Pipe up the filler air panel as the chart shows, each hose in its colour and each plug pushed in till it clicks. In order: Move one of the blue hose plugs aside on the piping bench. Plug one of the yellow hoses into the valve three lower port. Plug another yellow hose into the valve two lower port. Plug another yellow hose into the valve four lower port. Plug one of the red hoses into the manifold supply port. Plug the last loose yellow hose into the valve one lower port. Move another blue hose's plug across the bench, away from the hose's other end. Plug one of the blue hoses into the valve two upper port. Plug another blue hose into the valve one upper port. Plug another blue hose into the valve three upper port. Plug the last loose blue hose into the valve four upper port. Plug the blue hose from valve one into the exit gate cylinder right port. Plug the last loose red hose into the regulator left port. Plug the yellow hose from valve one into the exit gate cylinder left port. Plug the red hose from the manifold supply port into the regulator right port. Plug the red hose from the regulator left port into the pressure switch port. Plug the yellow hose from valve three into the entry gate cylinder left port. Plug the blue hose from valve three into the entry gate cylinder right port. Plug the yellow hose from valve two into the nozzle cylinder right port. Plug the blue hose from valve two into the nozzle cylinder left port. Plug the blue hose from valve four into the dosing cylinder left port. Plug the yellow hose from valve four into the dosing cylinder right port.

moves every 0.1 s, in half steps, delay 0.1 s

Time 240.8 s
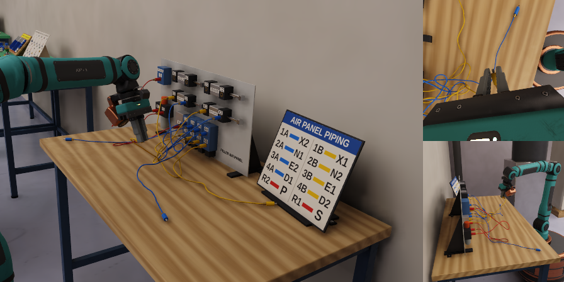C519 R450611575530593481445500416013

R461422548500472500500
R463424551500470500500
R468426555500468500500
R476434562500466500500
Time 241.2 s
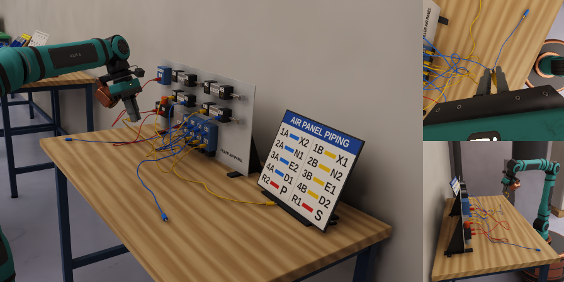C519 R442595585534593487465500406013

R486440569500464500500
R494448574500462500500
R501450578502462500500
R502454579502462500500
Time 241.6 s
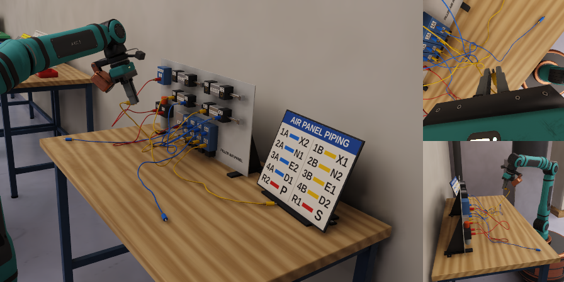C519 R440585599536593495487499401013

R504454580502462500500
R503456580500460500500
R504456578500460500500
R505456579500462500500
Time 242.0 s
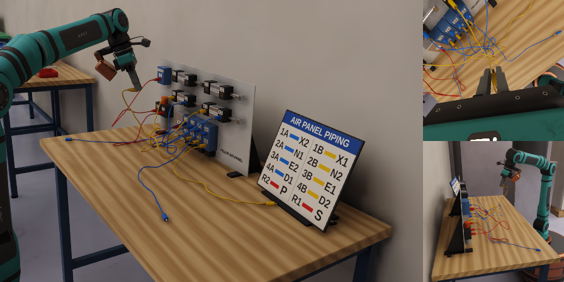C519 R441576614536593504513500401012

R506454578502462500500
R508456582502462498500
R512460582503462497500
R528472589505468493500
